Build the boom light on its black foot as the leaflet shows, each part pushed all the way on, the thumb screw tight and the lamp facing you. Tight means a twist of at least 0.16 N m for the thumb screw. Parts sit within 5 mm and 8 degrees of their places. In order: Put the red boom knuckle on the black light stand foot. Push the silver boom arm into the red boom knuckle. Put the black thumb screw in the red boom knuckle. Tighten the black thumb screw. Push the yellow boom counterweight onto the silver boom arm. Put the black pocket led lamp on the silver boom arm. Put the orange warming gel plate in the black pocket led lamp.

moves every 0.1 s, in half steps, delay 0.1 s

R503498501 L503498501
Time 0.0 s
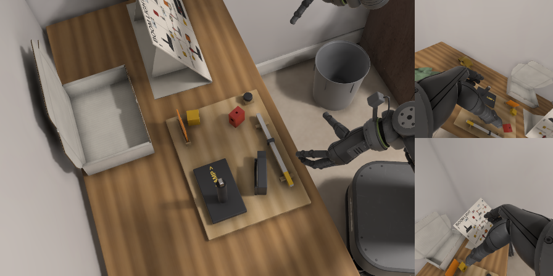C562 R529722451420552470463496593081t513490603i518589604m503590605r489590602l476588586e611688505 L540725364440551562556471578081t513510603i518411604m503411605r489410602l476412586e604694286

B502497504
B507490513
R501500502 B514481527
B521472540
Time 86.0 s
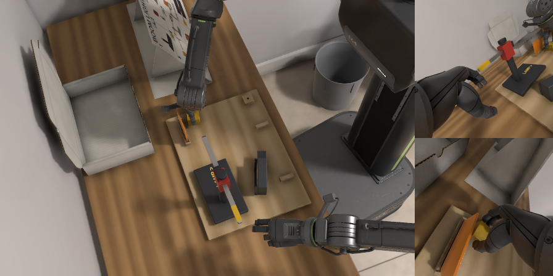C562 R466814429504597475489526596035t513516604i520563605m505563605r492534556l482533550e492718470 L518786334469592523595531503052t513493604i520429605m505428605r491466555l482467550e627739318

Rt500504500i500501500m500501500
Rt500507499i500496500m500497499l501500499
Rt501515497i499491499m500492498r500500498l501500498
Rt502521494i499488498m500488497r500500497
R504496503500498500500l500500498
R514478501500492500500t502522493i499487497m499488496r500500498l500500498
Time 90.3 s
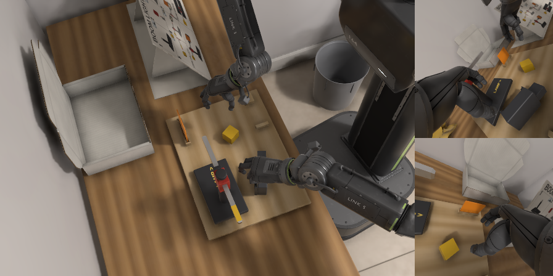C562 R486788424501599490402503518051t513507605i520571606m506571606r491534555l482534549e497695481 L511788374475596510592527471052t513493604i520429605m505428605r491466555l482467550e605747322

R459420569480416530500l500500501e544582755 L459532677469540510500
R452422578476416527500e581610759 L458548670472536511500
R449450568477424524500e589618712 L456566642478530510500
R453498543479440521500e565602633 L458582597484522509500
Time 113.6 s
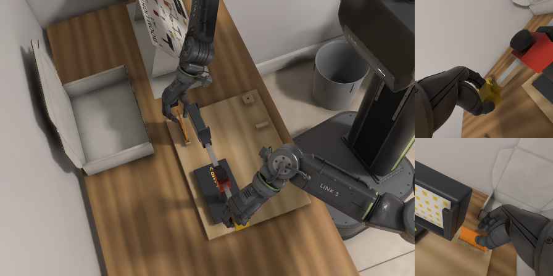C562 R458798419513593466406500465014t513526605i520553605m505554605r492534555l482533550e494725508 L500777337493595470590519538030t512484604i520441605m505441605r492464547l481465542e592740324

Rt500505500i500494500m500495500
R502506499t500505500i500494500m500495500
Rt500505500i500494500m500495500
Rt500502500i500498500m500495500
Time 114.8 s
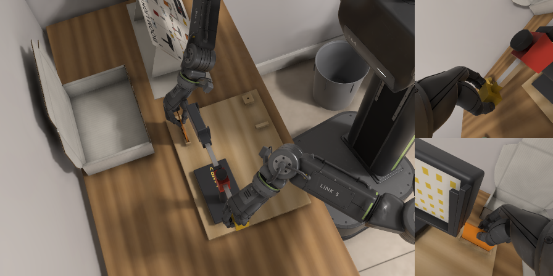C562 R459802418512593466406499465000t513533604i519545605m505545605r492534552l483533547e494727506 L500777337493595470590519538030t512484604i520441605m505441605r492464547l481465542e592740324

R507428512r500500498l500500498
R512404525501498502500
R521384541502498503500e524442555
R528372553503500505500r500501498l500501498e534438568
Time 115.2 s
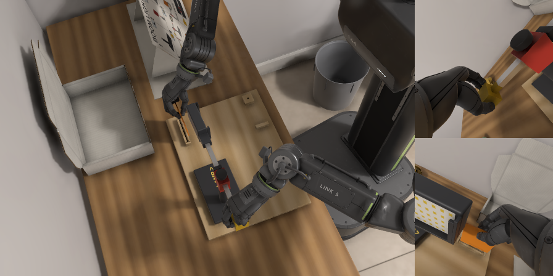C562 R459791420511593466406499465000t513534604i519544605m505545605r492534550l482533545e495723510 L500777337493595470590519538030t512484604i520441605m505441605r492464547l481465542e592740324

R535364558503500505500
R540360560504500507500
R545358552504500507500
R550356541504498507500r499501499l500501500
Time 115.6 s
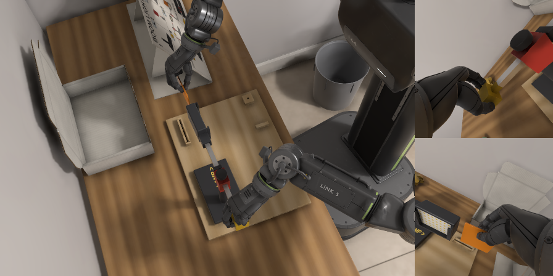C562 R464769429508594467406496466000t513534604i519544605m505545605r492534548l482534543e501714522 L500777337493595470590519538030t512484604i520441605m505441605r492464547l481465542e592740324

R554358515504500507500e526458527
R558364486506500506500e509442492
R559388442506500506500
R556422404506498506500
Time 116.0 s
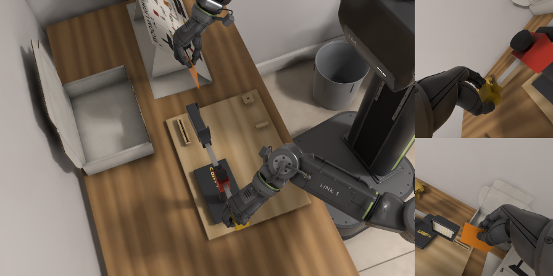C562 R472748431504595469406493466000t513534604i519544605m505545605r491535547l482535543e506708528 L500777337493595470590519538030t512484604i520441605m505441605r492464547l481465542e592740324

R546468378504500507500
R538510371503500505500e459454365
R526544396e465480384
R517562428499500503500e472502417
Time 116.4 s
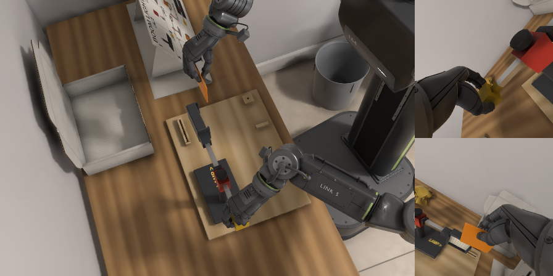C562 R478743413501596472407491466000t513534604i519544605m505545605r491535547l482535543e501698512 L500777337493595470590519538030t512484604i520441605m505441605r492464547l481465542e592740324

R510550465
hold
R503512498
hold
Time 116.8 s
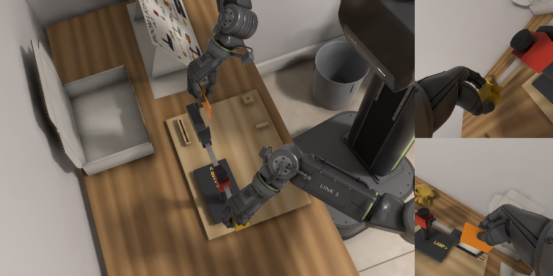C562 R480750406500596472407490466000t513534604i519544605m505545605r491535547l482535543e497698502 L500777337493595470590519538030t512484604i520441605m505441605r492464547l481465542e592740324

hold
hold
R501506502497506511500
R500512500495510519500
R500516500495510519500
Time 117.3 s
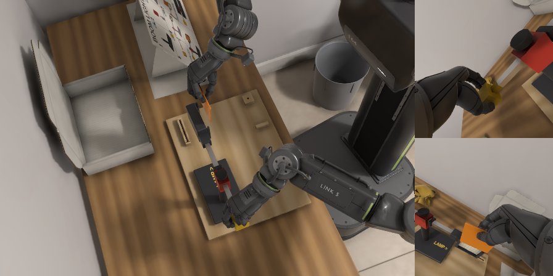C562 R480751406499596471407489466000t513534604i519544605m505545605r491535547l482535543e497698502 L500777337493595470590519538030t512484604i520441605m505441605r492464547l481465542e592740324

R499514498495506512500
R496514497
R494512497
R496512497t501510497i499493498m500495497r500501499
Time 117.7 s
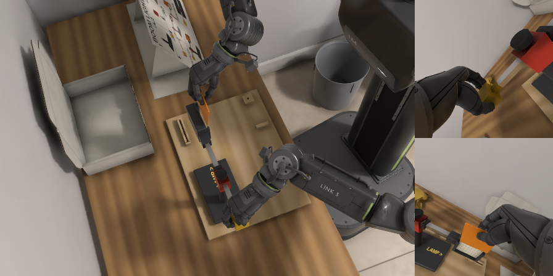C562 R479753405490595469406480471000t513534604i519544605m505545605r491535547l482535543e496700500 L500777337493595470590519538030t512484604i520441605m505441605r492464547l481465542e592740324

R500512496
R503510496498496501500
R502510499496492500500
R500508504491490496500
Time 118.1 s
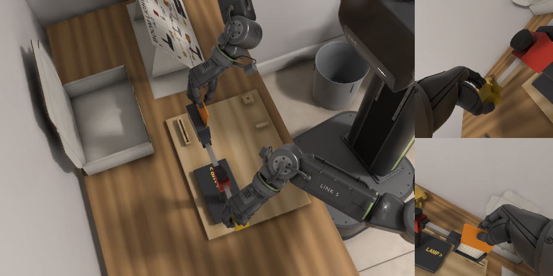C562 R478755405490594469407480470000t512533604i520544606m505545605r491536547l482535543e496701499 L500777337493595470590519538030t512484604i520441605m505441605r492464547l481465542e592740324

R496508509487488493500
R493508513486490492500
R491510512487494489500
R490516510491500484500e503512517
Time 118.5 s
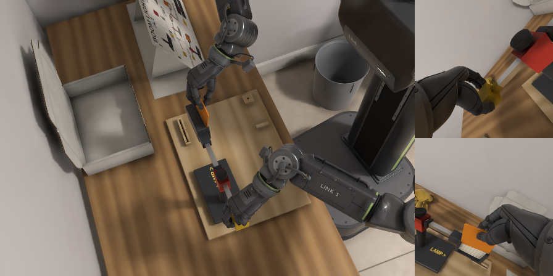C562 R478757405494593463408481466000t512533604i520544606m505545604r491536547l482535543e496704504 L500777337493595470590519538030t512484604i520441605m505441605r492464547l481465542e592740324

R490522506496504481500
R490520503498504485500
hold
hold
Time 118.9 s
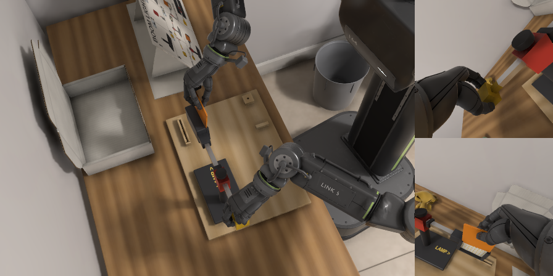C562 R477759406502591460406487467000t513533604i520544606m505545604r491536547l482535543e496706506 L500776337492595470590519538030t512484604i520441605m505441605r492464547l481465542e592740324

hold
hold
R499482503
R499462503
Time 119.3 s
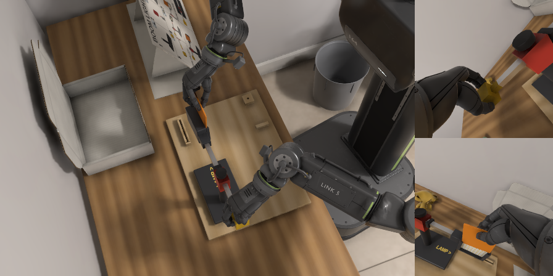C562 R476760406503591459406489467000t513533604i520544606m505545604r491536547l482535543e496706506 L500776337492595470590519538030t512483604i520441605m505441605r492464547l481465542e592740324

R501444502
R503438501
R505452502 Lt502487498m500505499
hold
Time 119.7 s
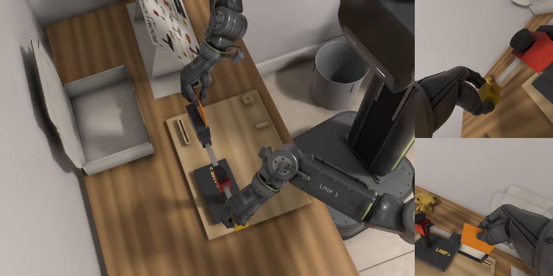C562 R476753406504591459406489467000t513533604i520544606m505545604r491536547l482535543e497704507 L499777337493595470590519538030t512484604i520441605m505441605r492464547l481465542e592740324

hold
Rt501511496m500496498
hold
hold
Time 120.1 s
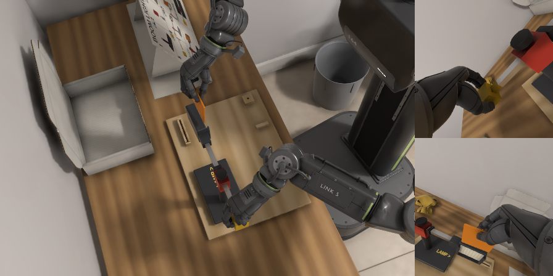C562 R476750406503591459406489467000t512533604i520544606m505545604r491536547l482535543e498702507 L500777337493595470590519538030t512483604i520441605m505440606r492464547l481465542e592740324

hold
hold
R510502501504504503500e499490489
R517506502507508508500e498488480
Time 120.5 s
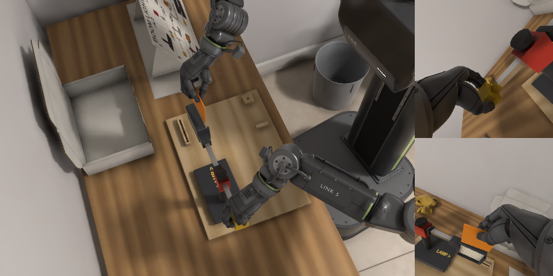C562 R476750406503591460406489467000t512533604i520544606m506545605r491536547l482535543e498702507 L500777337493595470590519538030t512483604i520441605m505440606r492464547l481465542e592740324

R523510501507512512500e497486474
R524510502507514512500
R517512502505510509500
R509512500503506505500
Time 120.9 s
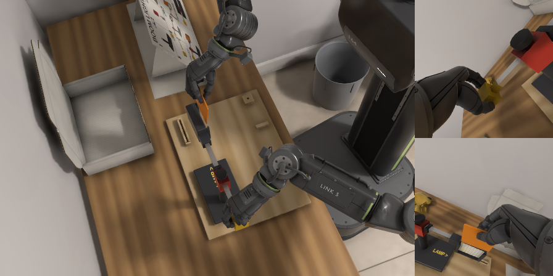C562 R479752406496593463405485473000t512533604i520544606m506545605r491536547l482535543e497700504 L500777337493595470590519538030t512483604i520441605m505440606r492464547l481465542e592740324

R499514498
R495514496
R496512497
R498510497
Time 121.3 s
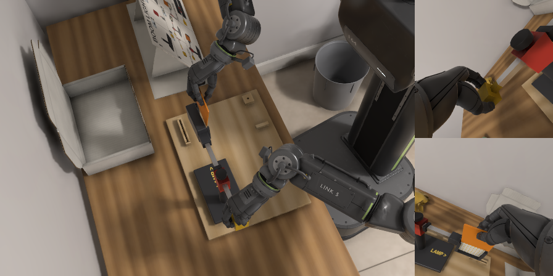C562 R478754406494593464405484474000t512533604i520544606m506545605r491536547l482535543e497701502 L500777337493595470590519538030t513483604i520441605m505440606r492464547l481465542e592740324

R501510497497496499500
R502510499495492498500
R499508503492488498500
R498508508488488495500
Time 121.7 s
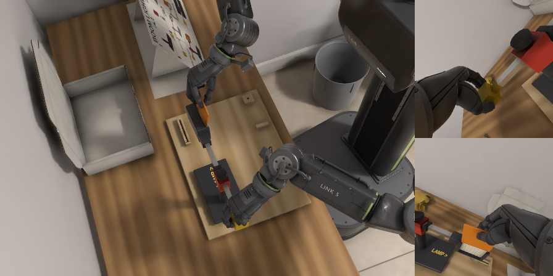C562 R478756405495593462405484472000t512533604i520544606m506545605r491536547l482535543e496702502 L500777337493595470590519538030t513483604i520441605m505440606r492464547l481465542e592740324

R495508512486490492500
R493512513487494489500
R490516510491500484500
R490522506494502481500
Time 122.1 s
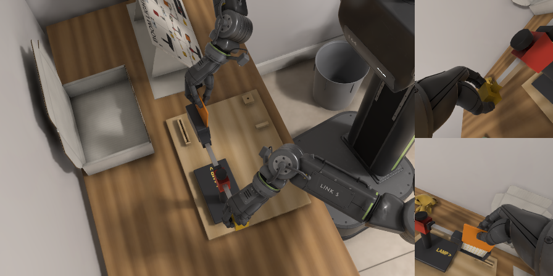C562 R477758406501590456406486468000t512533604i520544606m506545605r491536547l482535543e497706507 L500777337493595470590519538030t513483604i520441605m505440606r492464547l481465542e592740324

R492518502497504483500
hold
hold
hold
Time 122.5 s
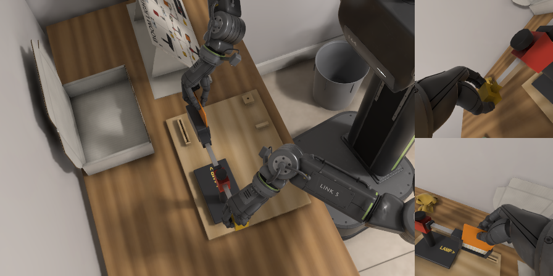C562 R476760407508589455405493470000t512533604i520544606m506545605r491536547l482535543e496708508 L500777337493595470590519538030t513483604i520441605m505440606r492464547l481465542e592740324

hold
R502512499503502501500t502511496i498493497m499496499 L502498499501500502500
R503524496506502499500e493500479
R503532494506504499500e492502473
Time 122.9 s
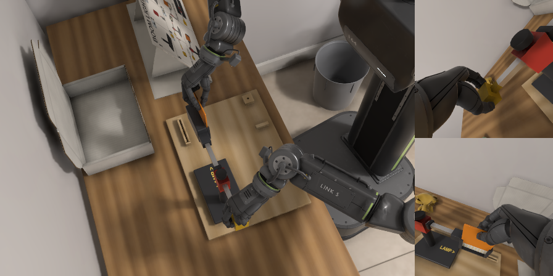C562 R476761407508589455405494471000t512533604i520544606m505545605r491536547l482535543e496708508 L500777337492595470590519538030t513483604i520441605m505440606r492464547l481465542e592740324

R505532493506504499500
R506530494504504500500
R507526496 L503498501
hold
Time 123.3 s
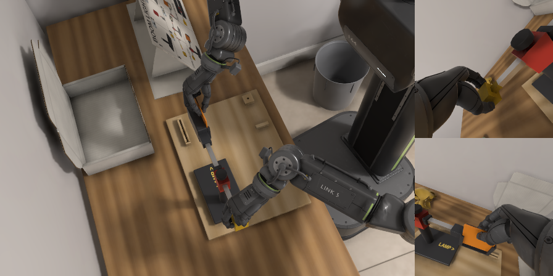C562 R476766406508590458404496473000t512533604i520544606m505545605r491536547l482535543e495708504 L500777336492595471590519538030t513483604i520441605m505440606r492464547l481465542e592740324

R505508497500502500500
L503498501
hold
hold
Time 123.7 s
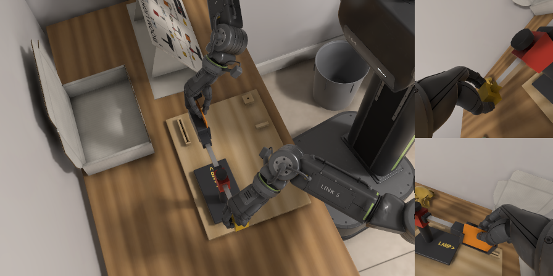C562 R477768405507591458404496474000t512533604i520544606m505545605r491536547l482535543e495709503 L500777336492595471590519538030t512483604i520441605m505440606r492464547l481465542e593740324

hold
Rt502508497i499495498m500497498 L503500501t501491498i499504499m500505498
Rt501503499i500498499m500499499 Lt500497500i500501500m500502500
Rt500499500i500501500m500501500 Lt500501500i500499500m500499500
Rt500499500i500501500m500501500 Lt500501500i500499500m500498500
R503500501t500498500i500502500m500502500 Lt500502500i500498500m500498500
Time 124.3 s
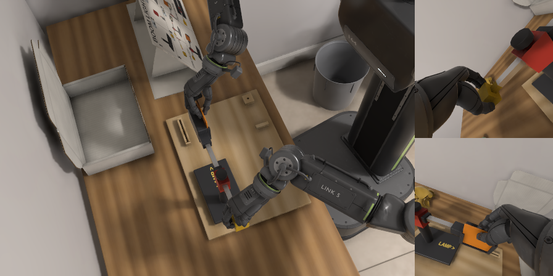C562 R477768405507590458404496474000t512532604i520544606m505546605r491536547l482535543e495709503 L500777336492595471590519538032t512484605i520440606m505439606r492464547l481465542e593740323

Rt500498500i500503500m500503500 Lt500502500i500498500m500498500
Rt500494500i499507500m500506500r500499501l500500501 L501498502t500505500i500494500m500494500r500501501l500501501
Ri500508500m500506500l500500502 Li500493500m500493500r500501504l501502502
Rt501496500r500498505l500498504 Lm500495499r500501503l500501503
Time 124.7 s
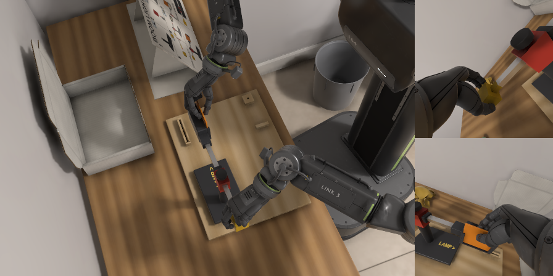C562 R477768405507590458404496474007t512529604i520548606m505549605r491536547l482535543e494709503 L500777336492595471590519538038t512487605i520437606m505436606r492464547l481465543e593740323

Rr500499504l500499503 Lr500501506l501502504
R501494502t501498500i500502500m500502500l501498503 L503494501t501501500i500498500l500501505
R500472512t500493500i500507500m500507500r500500502l501499503 L505474509t501507500i500493500m500494500r500501504e492470498
R500448528t500487500i500512500m500512500 L509448516t500512500i500488500m500488500e492442493
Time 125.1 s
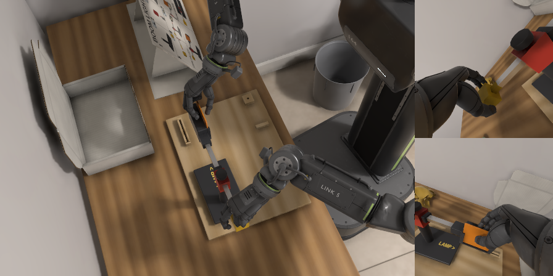C562 R477768405507590458404496474016t513525604i520554606m505554605r491534551l481533547e495709503 L500777336492595471590519538046t512490605i520431606m505431605r492466553l482467547e593740324

R509428548t500483500i500516500m500516500r500500502 L525426520e505424488
R521420566t500482500i500517500m500517500r500500502l500500501 L546416520t500506500m500494500l501500501e521412484
R539420586t500484500i500515500m500515500 L573416516
R552428597r500500502 L594422509e569402480
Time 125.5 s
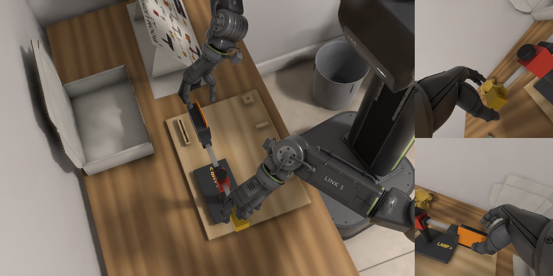C562 R477759411507590458404495474050t513508605i520571606m505571605r491534554l482533549e498706511 L502768339492595470590520538069t512501605i520420606m505420605r492467555l482467550e593730322

R556436595 L600432503e578408484
R553446583 L590444500e575412490
R537464557 L563464501
hold
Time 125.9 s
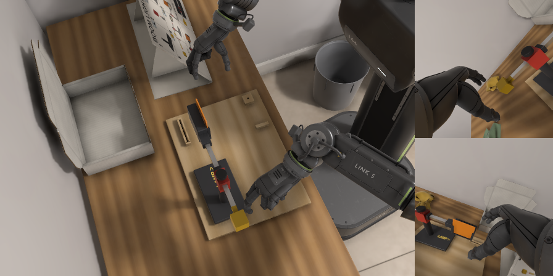C562 R485748426507590457404495474070t513498605i520580606m505580605r492534556l482533550e506706527 L516756340491595470590521538070t512502605i520419606m505419605r492467555l482467550e605716319

L513494499
R504500503
hold
hold
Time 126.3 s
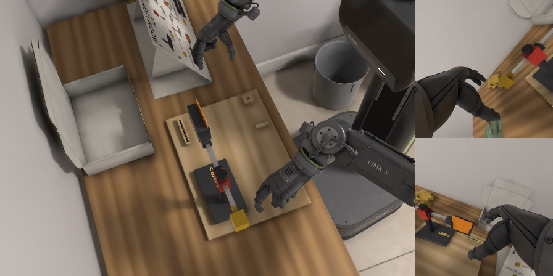C562 R487746429507590458404496474070t513498605i520580606m505580605r491534556l482533550e508707530 L520754340492595471590520538070t512502605i520419606m505419605r492467555l482467550e608713319

hold
hold
hold
hold
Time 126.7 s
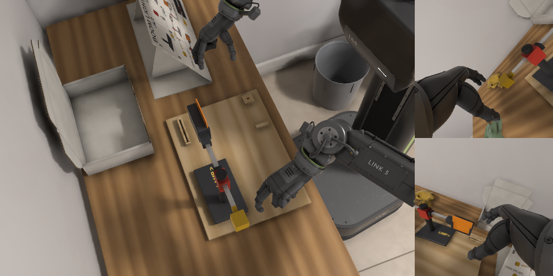C562 R487746429507590458404496474070t513498605i520580606m505580605r491534556l482533550e508707530 L521754340492595471590519538070t512502605i520419606m505419605r492467555l482467550e608713319

hold
hold
hold
hold
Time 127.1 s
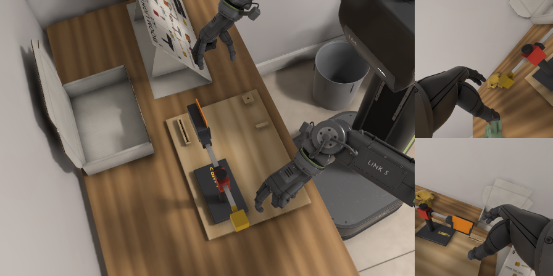C562 R487746429507590458404496474070t513498605i520580606m505580605r491534556l482533550e508707530 L521754340492595471590519538070t512502605i520419606m505419605r492467555l482467550e608713319

hold
hold
hold
hold
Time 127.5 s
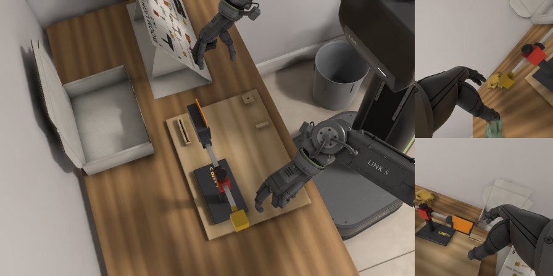C562 R487746429507590458404496474070t513498605i520580606m505580605r492534556l482533550e508707530 L521754340492595471590519538070t512502605i520419606m505419605r492467555l482467550e608713319

done
